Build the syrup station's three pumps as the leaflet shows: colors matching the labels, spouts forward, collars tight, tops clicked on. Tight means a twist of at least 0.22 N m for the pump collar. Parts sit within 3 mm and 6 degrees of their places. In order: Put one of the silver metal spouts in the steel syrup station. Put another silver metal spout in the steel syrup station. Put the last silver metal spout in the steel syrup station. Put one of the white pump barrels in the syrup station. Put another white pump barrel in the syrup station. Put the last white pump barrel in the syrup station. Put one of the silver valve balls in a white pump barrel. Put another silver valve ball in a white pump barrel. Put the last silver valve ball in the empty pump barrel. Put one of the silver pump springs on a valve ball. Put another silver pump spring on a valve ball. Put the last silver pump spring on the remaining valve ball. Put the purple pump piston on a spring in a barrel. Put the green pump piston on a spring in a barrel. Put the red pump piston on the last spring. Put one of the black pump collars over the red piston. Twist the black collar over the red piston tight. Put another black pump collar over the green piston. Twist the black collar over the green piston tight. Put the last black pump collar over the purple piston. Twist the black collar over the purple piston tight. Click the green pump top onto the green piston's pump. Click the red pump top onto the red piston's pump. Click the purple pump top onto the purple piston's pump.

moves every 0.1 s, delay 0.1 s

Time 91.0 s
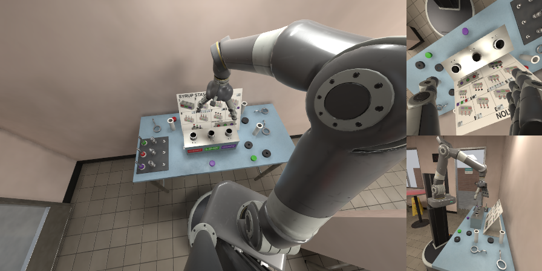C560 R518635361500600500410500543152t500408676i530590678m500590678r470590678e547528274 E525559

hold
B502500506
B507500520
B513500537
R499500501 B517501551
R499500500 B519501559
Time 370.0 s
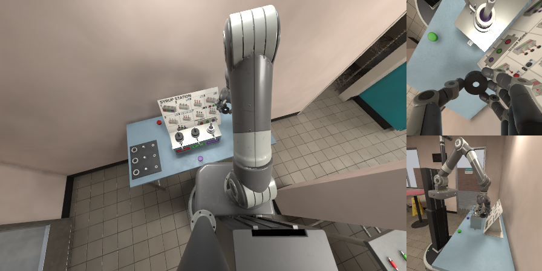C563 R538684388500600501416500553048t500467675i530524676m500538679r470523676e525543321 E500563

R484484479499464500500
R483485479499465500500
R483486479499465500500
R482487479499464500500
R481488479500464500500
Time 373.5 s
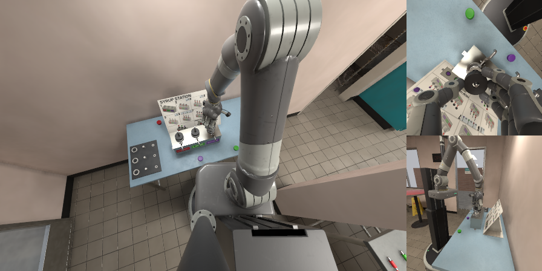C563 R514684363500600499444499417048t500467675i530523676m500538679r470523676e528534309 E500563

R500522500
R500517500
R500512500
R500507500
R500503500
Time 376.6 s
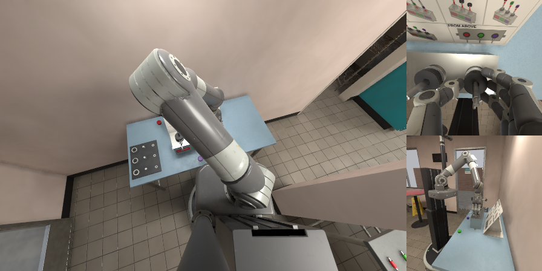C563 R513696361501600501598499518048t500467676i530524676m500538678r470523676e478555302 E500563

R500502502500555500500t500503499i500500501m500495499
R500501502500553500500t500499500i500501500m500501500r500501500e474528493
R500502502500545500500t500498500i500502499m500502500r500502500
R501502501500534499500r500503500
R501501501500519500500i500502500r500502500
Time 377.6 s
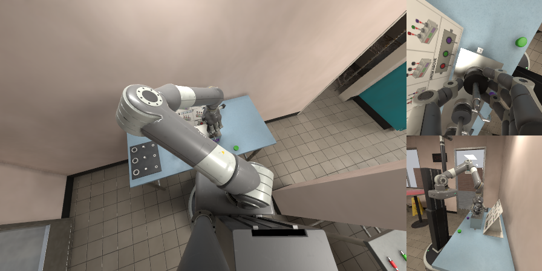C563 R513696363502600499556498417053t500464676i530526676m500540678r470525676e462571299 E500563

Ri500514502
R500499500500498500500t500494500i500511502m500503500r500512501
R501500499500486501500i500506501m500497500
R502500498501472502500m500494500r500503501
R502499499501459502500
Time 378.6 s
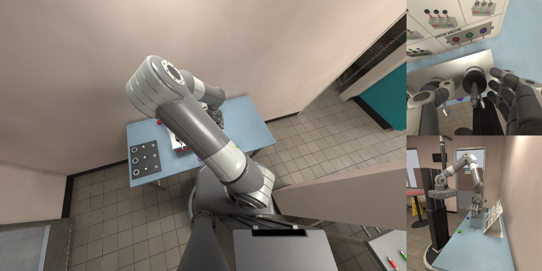C563 R514696362500600500600500506063t500456676i530542678m500542678r470542678e477556303 E500563

R500500500500446500500
R501499499500446500500
R500499499500445500500
R500500500500445500500e523490507
R501500500500446500500
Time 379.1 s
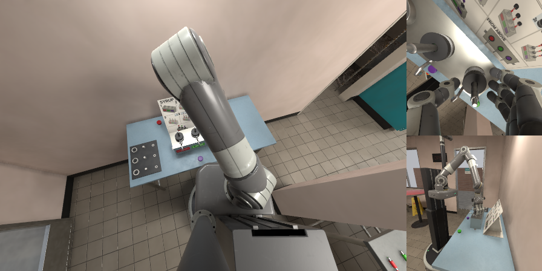C563 R513696362500600500542500591063t500456676i530542678m500542678r470542678e493546308 E500563

R501500500500446499500
R501499500500446500500
R500500500499446500500
R501500500500446500500
R501500500500446500500e519496506
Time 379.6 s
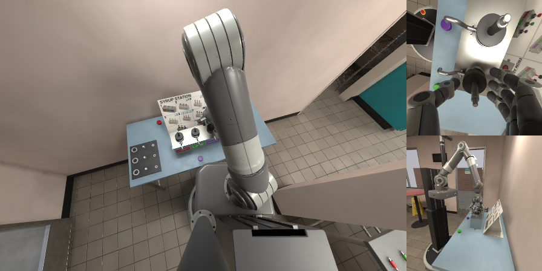C563 R514696362500600500441500581063t500456676i530542678m500542678r470542678e506542312 E500563

R500499500500446500500
R500500500500446500500
R500500501500446500500
R500500501500446500500
R500500501500446500500
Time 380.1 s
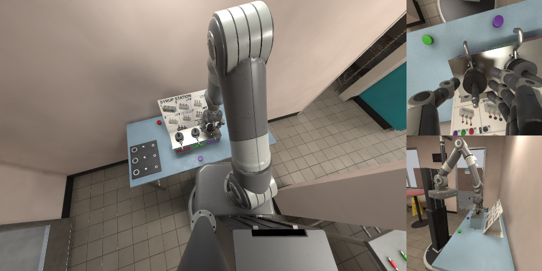C563 R514696362500600500401500488063t500456676i530542678m500542678r470542678e517540315 E500563

R500500500500447500500t500504500i500496500m500495500r500496500e515500504
R500501500500455500500t500505500i500495500r500495500
R499502500500466500500t500505500m500495500r500495500
R500502501500482500500t500505500i500495500m500495500r500495500
Rt500502500i500499500m500498500r500499500
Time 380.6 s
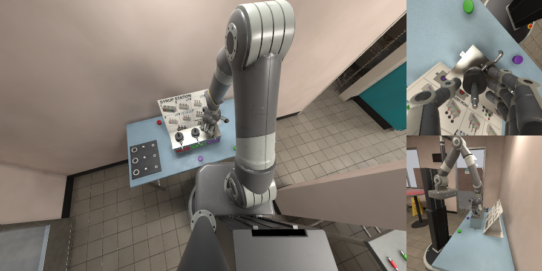C563 R514696362500600500448500414055t500460676i530538678m500538678r470538678e526540317 E500563

R500500500t500506499i500498500m500496499r500497499
R500500500500503500500t500511497i500496499m500493498r500495498
R500500500500514500500t500515496i500493498m500491498r500493498
R500500500500528500500t500511497i500495499m500492498r500495499
R500500499500541500500t500511498i500495500m500489499r500496500
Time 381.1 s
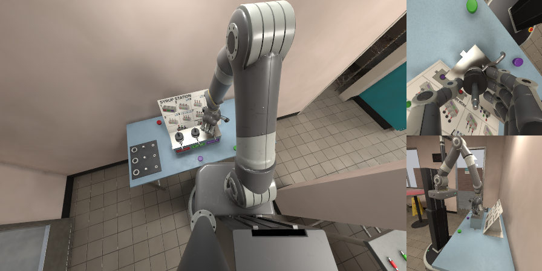C563 R514697362500600500444500417049t500465675i530533677m500538678r470532677e525540317 E500563

R500500499500551500500t500509498i500498500
R500500499500555500500t500508499m500491499r500499501e478501494
R499500499500555500500t500505499i500501500m500492499r500501501
R499500499500554500500t500503500i500503501m500493499r500503501
R500500499500554500500t500502499m500494499
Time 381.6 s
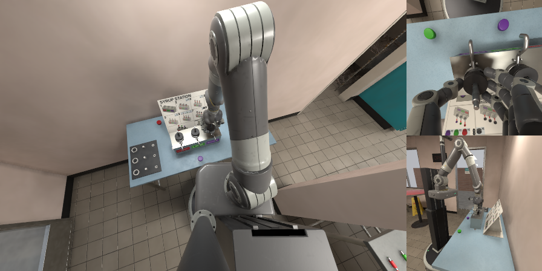C563 R514697362500600500400500497049t500465676i530529677m500537679r470529677e516540315 E500563

R499500500500555499500t500502500i500503501m500495499r500503500
R499500500500555499500t500501499i500503500e474505493
R500500500500554500500t500502500i500502500r500502500
R500501500500554500500t500504499i500501500
R500501500500555500500t500507499i500499500m500494499r500499500e474509493
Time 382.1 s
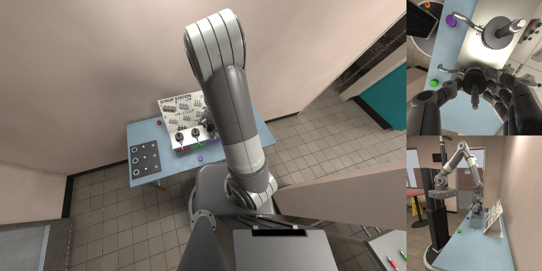C563 R514697362500600500449500586051t500463676i530533678m500537678r470533678e505543312 E500563

R499500500500555500500t500508499i500497500m500493499r500498500
R499500500500554500500r500497500
R500500500500554500500e473512492
R499500501500554500500t500506499i500501500m500494499r500499500
R499501501500554499500t500504499m500495499r500501500
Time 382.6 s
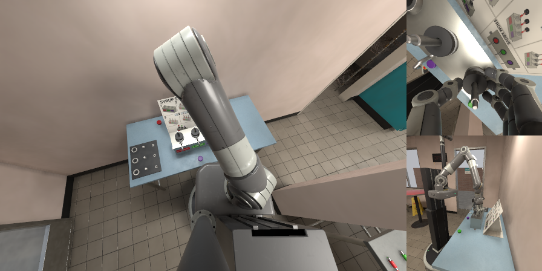C563 R513697361500600500551501586049t500464676i530530678m500537678r470531678e490548308 E500563

R500501501501555500500t500503499i500502500r500502500
R500501501501555500500t500502499i500502500m500496499r500503500e473519491
R501501501500554500500
R501500501500554500500r500501500
R501500500500555500500t500505499i500499500m500495499r500499500
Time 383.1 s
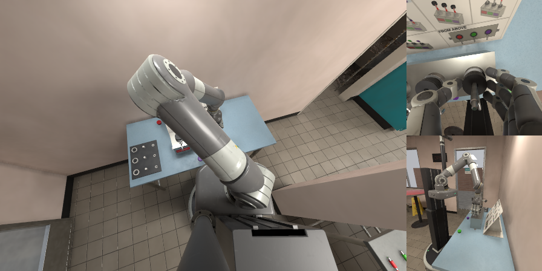C563 R513697362500600500600500498050t500463676i530533678m500537678r470533678e475558303 E500563

R501501500500553500500t500507499i500498500m500493499r500498500e475526492
R500501500500545500500t500508499r500497500
R500500500500534500500r500498500
R501500500500518500500t500506499
R501501499500505500500t500503499m500494499r500501500
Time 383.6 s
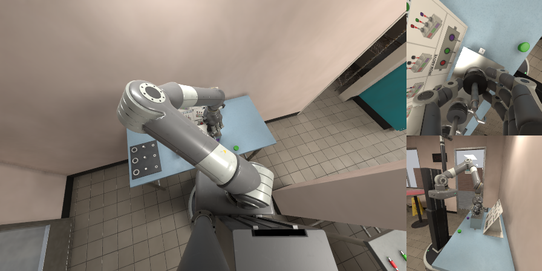C563 R514697362500600500560500420049t500465676i530531678m500537678r470531678e464569299 E500563

Rt500502499i500501500m500495499
Rr500502500
R500500500t500501500m500497500
Rt500501500m500499500r500499500
R500499500t500500501m500501500r500499500
Rt500498500i500502500m500502500r500501500
R500499500500498500500t500497500i500503500m500504500r500504500
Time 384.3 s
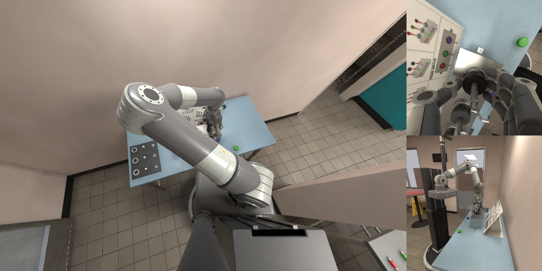C563 R514697362500600500556500417051t500463676i530532678m500538678r470531678e463570299 E500563

R500498500500486500500t500496500i500505500m500505500r500505500
R500498500500472500500t500494500i500508500m500505500r500509500
R501499500500459500500i500507500m500502500
R500500499500450500500
R500500499500446500500e522479507
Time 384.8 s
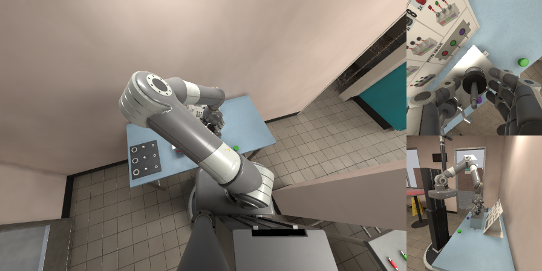C563 R514696362500600500589500455062t500457676i530540678m500542678r470540678e468564301 E500563

R500500500500445500500
R500500500500446500500
R500499499500446500500
R501499499500445500500
R501499500500445499500
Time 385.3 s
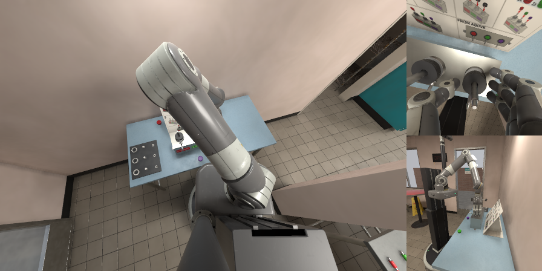C563 R513696362500600500583500556063t500456676i530541678m500542678r470541678e483552305 E500563

R500500500500446499500e523488507
R500500499500446500500
R501500499499446500500
R501499500499446500500e523492507
R500500501500446500500
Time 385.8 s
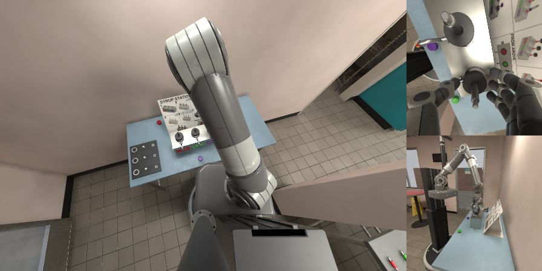C563 R514696362500600500491500600063t500456676i530541678m500542678r470541678e497545310 E500563

R500500500500446500500
R501500500500445500500
R501500500500446500500e520495506
R501499500500446500500
R500499500500446500500
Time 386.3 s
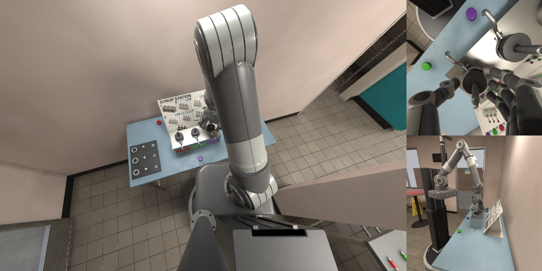C563 R514696362500600501408500540063t500456676i530541678m500542678r470541678e510541313 E500563

R500500501499446500500
R500500501499446500500e517499506
R500500501500446500500
R500500500500447500500t500504500i500496501m500495500r500496501
R500501500500455500500t500505500
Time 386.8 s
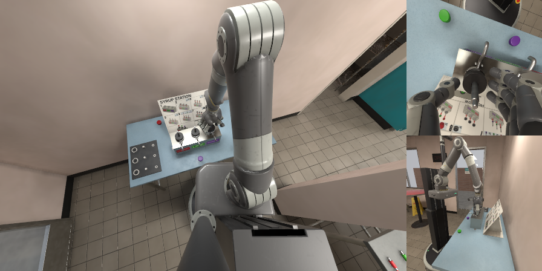C563 R514696362500600500420500439063t500456676i530541678m500542678r470541678e521540316 E500563

R500502501500467500500t500505500i500495500m500495500r500495500
R500502500500482500500t500505500i500495500m500494500r500495500
R500501500t500502499i500498499m500498499r500498499
Rt500506498i500497499m500496499r500497499
R500500500500503500500t500511497i500495499m500494498r500495499
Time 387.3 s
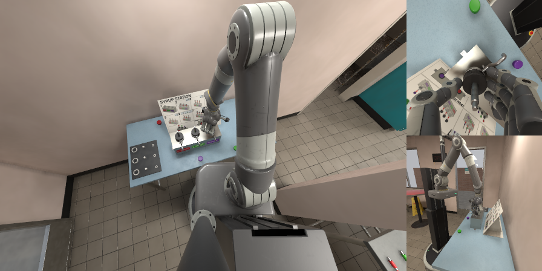C563 R514697362500600500452500412052t500462676i530535678m500537678r470535678e526540318 E500563

R500500500500514500500t500513497i500494499m500492498r500494499
R501500500500528500500t500512497m500491498e489500496
R500500499500542500500t500512497i500495499m500489498r500495499
R500500499500551500500t500509498i500497500m500490499r500497500
R500500499500554500500t500507499i500499500m500491499r500499500
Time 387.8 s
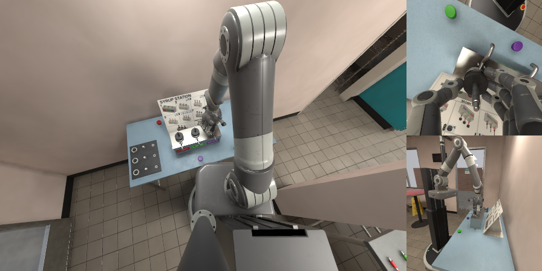C563 R514697362500600500415500447048t500466675i530529677m500538678r470529677e522540317 E500563

R499500499500555500500t500505500i500502501m500492500r500502501e478501494
R499500499501555500500t500503500i500503501m500493499r500503501
R499500499500554500500t500502500i500503501m500494499r500504501
R500500500500554500500t500502499i500503500m500495499
R500501500500554500500m500496499e475505494
